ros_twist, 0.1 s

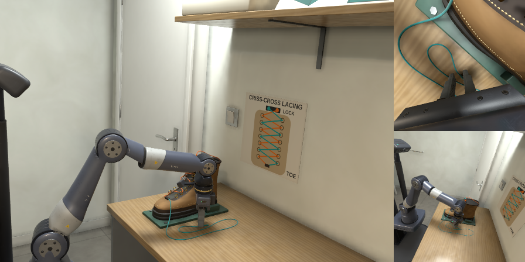R 560 -134 22, 2 4 -100, 52 85 4, 20. Base. Camera -205 -1167 642, 56 80 -21, 83 -56 6

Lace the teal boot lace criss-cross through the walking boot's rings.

twist: {linear: {x: 0.000, y: -0.006, z: -0.037}, angular: {x: 0.00, y: 0.00, z: 0.00}}
gripper: {position: 0.017}
cmd_vel: {linear: {x: 0.000, y: 0.000}, angular: {z: 0.00}}
